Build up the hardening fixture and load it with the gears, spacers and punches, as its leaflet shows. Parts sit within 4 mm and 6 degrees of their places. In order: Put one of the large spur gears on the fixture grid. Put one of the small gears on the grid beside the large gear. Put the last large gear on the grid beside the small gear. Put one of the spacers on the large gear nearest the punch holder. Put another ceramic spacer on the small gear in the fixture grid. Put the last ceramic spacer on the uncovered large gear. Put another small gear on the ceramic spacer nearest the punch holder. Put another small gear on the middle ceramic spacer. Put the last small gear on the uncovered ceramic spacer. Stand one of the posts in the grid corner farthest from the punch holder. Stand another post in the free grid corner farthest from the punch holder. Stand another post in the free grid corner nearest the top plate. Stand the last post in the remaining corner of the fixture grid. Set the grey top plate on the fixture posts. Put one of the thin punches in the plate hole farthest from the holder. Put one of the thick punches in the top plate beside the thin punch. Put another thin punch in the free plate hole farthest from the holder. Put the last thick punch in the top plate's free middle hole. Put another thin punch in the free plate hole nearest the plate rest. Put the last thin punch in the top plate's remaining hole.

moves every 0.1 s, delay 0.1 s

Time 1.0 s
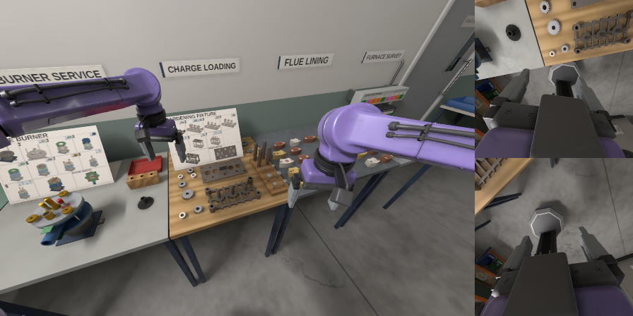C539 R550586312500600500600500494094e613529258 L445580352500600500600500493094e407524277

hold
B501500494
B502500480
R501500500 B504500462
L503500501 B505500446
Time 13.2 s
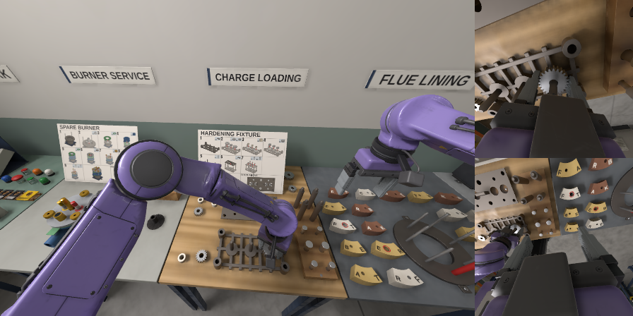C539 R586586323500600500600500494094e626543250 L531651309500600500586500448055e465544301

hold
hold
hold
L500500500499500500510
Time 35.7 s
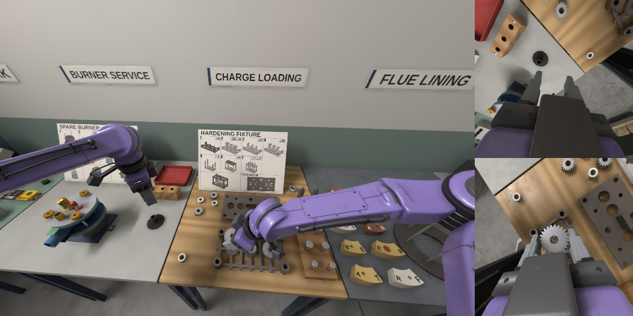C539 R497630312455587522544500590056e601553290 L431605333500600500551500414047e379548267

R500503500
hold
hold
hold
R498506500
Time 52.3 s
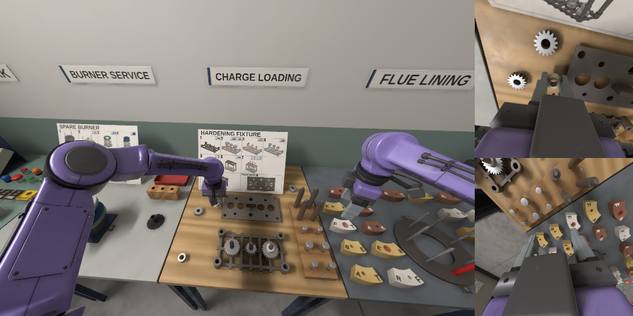C539 R586604323500600500544500590065e631556252 L481648355500600501600500494025e429548306

L534476455e512474488
L534478454e513477488
L535479454
L536481453
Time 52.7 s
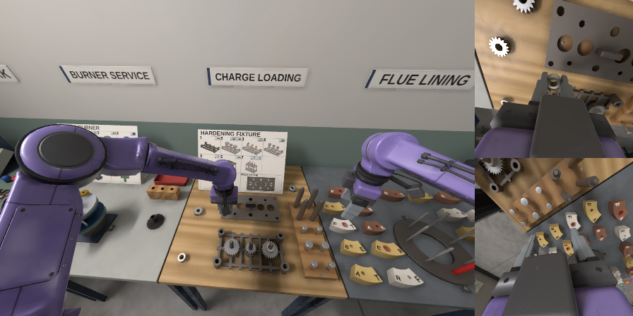C539 R586604323500600500544500590065e631556252 L492639340500600501600500494025e433537301

L536483453
L536486453e522483488
L534490456
L529495461
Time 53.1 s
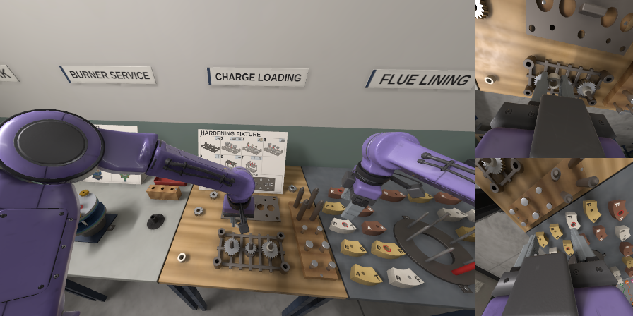C539 R586604323500600500544500590065e631556252 L505632323500600501600501495025e441529296

L521501471
L513504482
L506505492
L502504497
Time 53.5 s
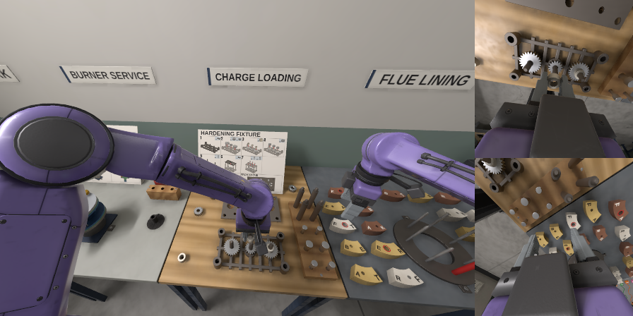C539 R586604323500600500544500590065e631556252 L514632311499600501600501495025e449527293

hold
L500501500
hold
hold
L500509500
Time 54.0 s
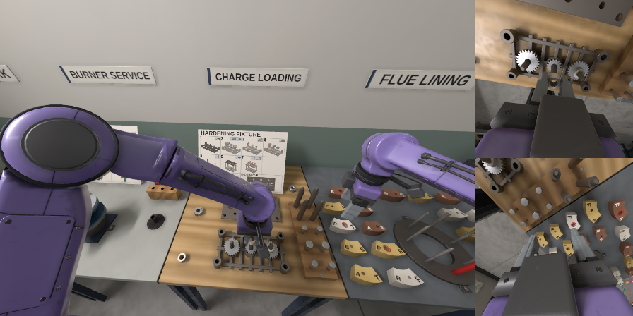C539 R586604323500600500544500590065e631556252 L514633311500600500600500494025e450527293

L499517500
L499523500e507511508
L500523500
L500524500
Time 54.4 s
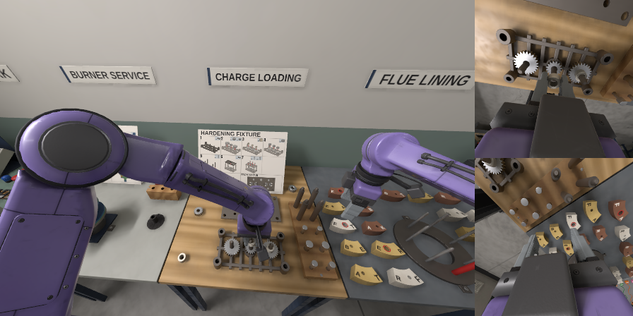C539 R586604323500600500544500590065e631556252 L514638311500600500600500494025e452529295

L500524500
L499520500
L500512500
L500506500
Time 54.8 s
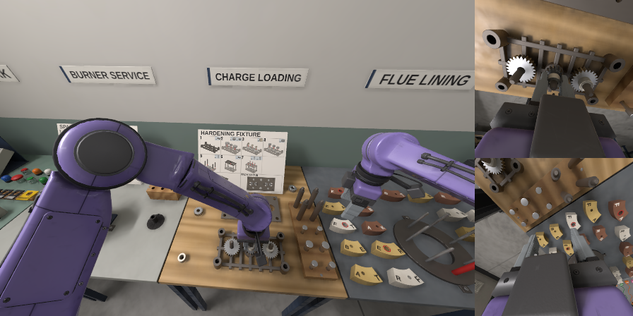C539 R586604323500600500544500590065e631556252 L514646311500600500600500494025e455533297

hold
hold
L500500500500501500510
L500500500500501500509
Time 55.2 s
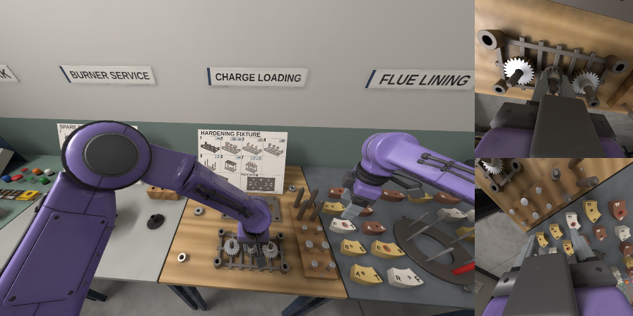C539 R586604323500600500544500590065e631556252 L514648311500600500600500494025e456534298

hold
hold
L499498500
L499489500
L500478500
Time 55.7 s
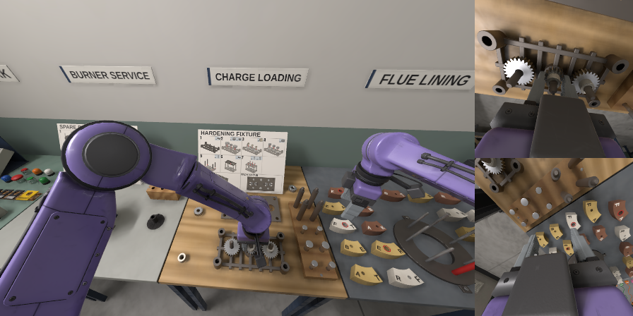C539 R586604323500600500544500590065e631556252 L514648311500600500600500494034e456534297

L500467500e484486492
L499461500500502500500e480485491
L493461504501508500500e474487492
L487463507502514500500e470489494
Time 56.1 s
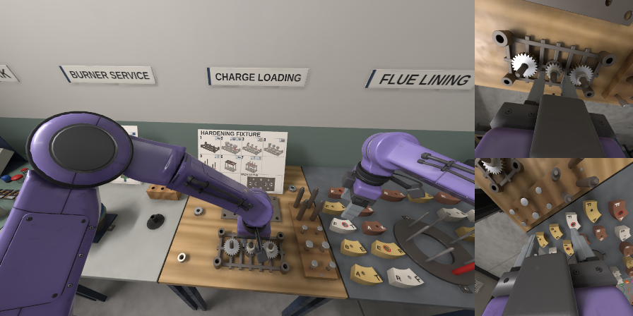C539 R586604323500600500544500590065e631556252 L514637311500600501600500493034e451529295

L482471510502519499500
L479478511503522499500
L476486511503523499500
L474490510503523499500
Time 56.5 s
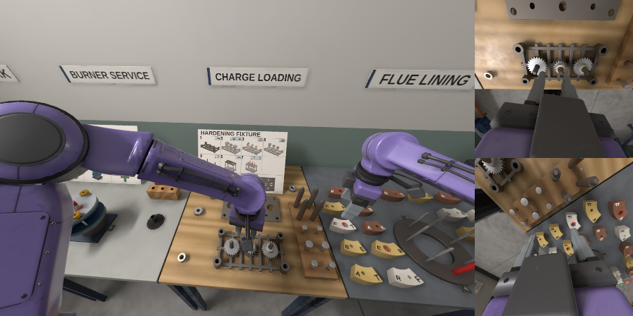C539 R586604323500600500544500590065e631556252 L509626314502600503596499472034e439526293

L473494509503522499500
L472497508503522499500e462510499
L471500507503522499500e461513499
L470501505502522499505
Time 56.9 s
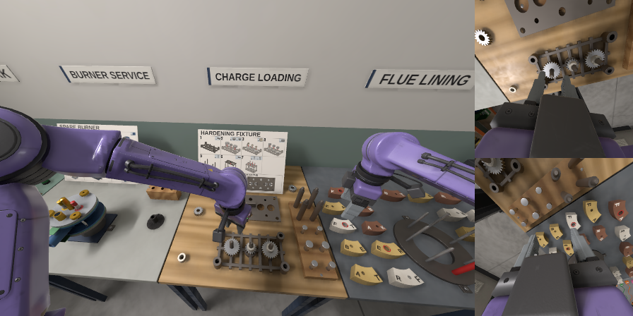C539 R586604323500600500544500590065e631556252 L499623317505600507585500447034e426528293

L471503503502522498500
L471504502502523498500
L472506500502523498500
L472507499502522498500e461522491
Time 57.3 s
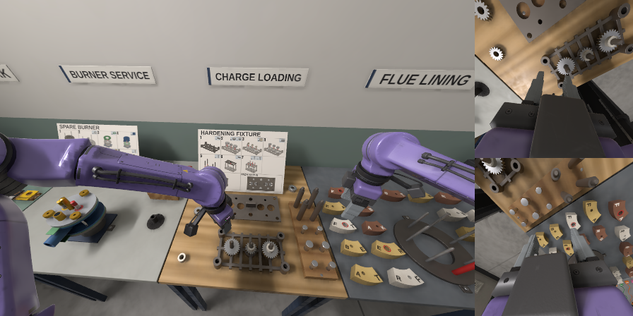C539 R586604323500600500544500590065e631556252 L489624319509599507566499425039e411533291

L472508497502522498500e462524489
L472508496501522498500e462525486
L472509494501523498500
L473510493501522497500
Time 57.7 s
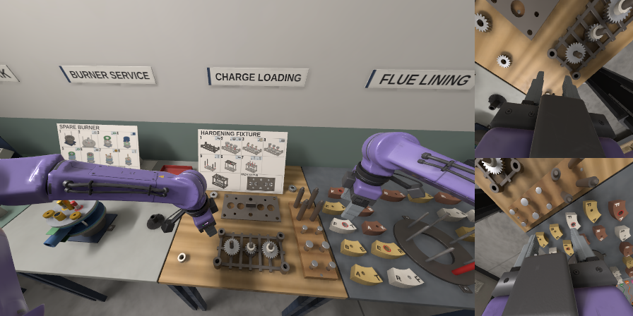C539 R586604323500600500544500590065e631556252 L479627318514599507543500410039e398542287

L474511492501522497500
L475511491501522497500
L475512489501523497500
L476513488500523497500
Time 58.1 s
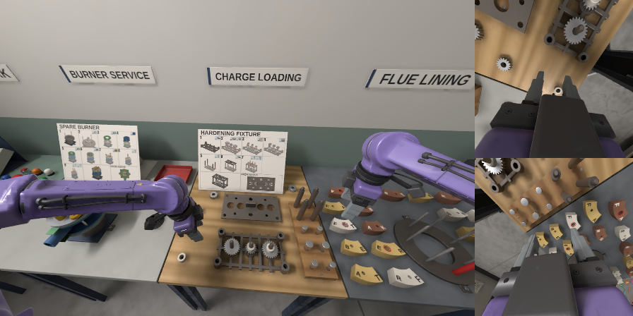C539 R586604323500600500544500590065e631556252 L469630316519598503516500401039e386551280

L477513487500523497500
L477514486499522498500
L477516484500521498500
L478518483499519498500
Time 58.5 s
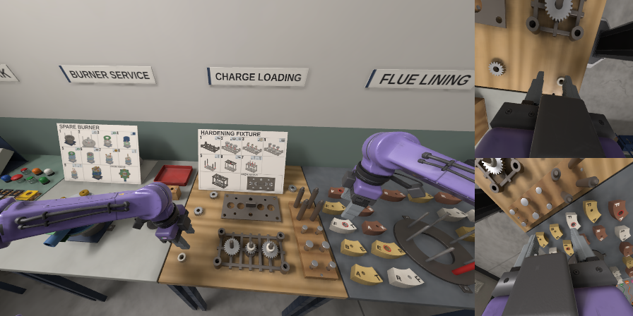C539 R586604323500600500544500590065e631556252 L461635311523597497488500401039e378560271

L483518485499514498500
L488515489500508499500
L494510494500504500500
L498506497
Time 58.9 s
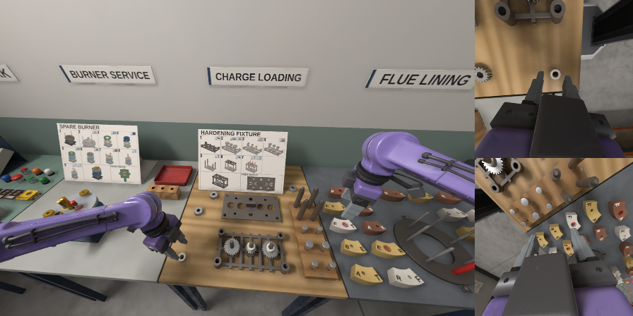C539 R586604323500600500544500590065e631556252 L454641306525597492469500405039e373567264

hold
hold
hold
L500511499500499500500
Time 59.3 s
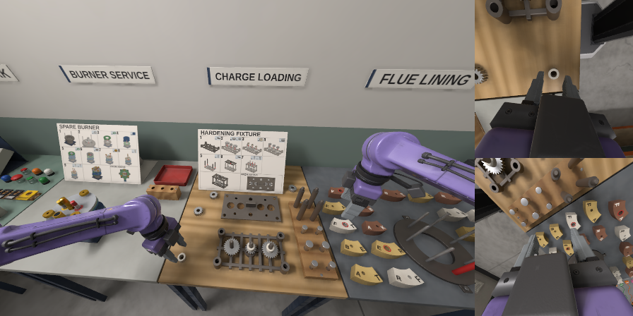C539 R586604323500600500544500590065e631556252 L453643305524597491468500405039e373568264

L501522498
L502528498
L503526498
L502519499
